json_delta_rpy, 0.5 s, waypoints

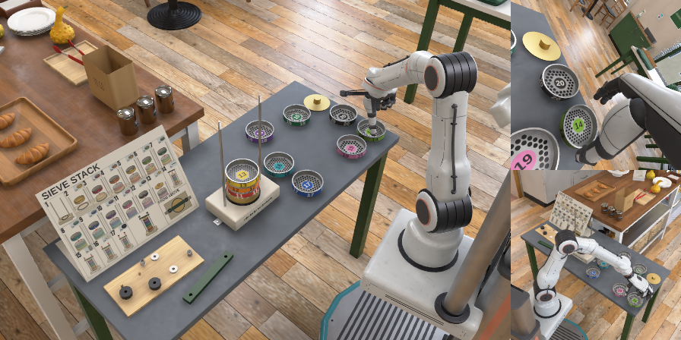R 426 -460 73, -16 -6 -99, 36 -93 0, 120, tips 21 -4 176, 34 137 178, 9 137 178, -14 57 93, -31 55 85. Base. Camera 7 1006 1303, 38 -59 -72, -84 -54 0

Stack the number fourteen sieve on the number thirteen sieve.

{"arm": {"position": {"x": 1.4, "y": 3.5, "z": -10.1}, "grip": 0.87, "thumb": {"thumb_x": 0.0, "thumb_y": 2.0, "thumb_z": 0.0}, "index": {"index_x": 0.0, "index_y": -1.4, "index_z": 0.0}, "middle": {"middle_x": 0.0, "middle_y": -1.4, "middle_z": 0.0}, "ring": {"ring_x": -0.1, "ring_y": 0.0, "ring_z": 0.2}, "little": {"little_x": 0.6, "little_y": -0.4, "little_z": -0.8}}}
